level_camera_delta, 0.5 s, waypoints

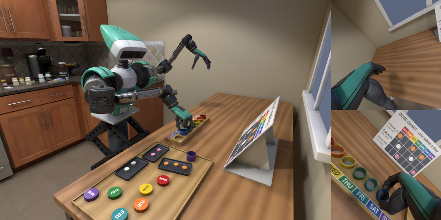R 97 416 851, -1 100 1, 92 1 -40, 32, tips 15 23 124, 24 70 126, 6 71 125, -10 42 56, -22 42 51. L 257 155 1334, 1 100 0, -100 1 1, 96, tips 15 12 123, 21 -106 124, 4 -106 125, -13 -107 122, -28 -104 102. Base. Camera 464, 0 34 94, 100 0 0

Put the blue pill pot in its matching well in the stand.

R501504500500500500507t500497500i500504500m500503500r500499500l500500500 L500500500 B500500500
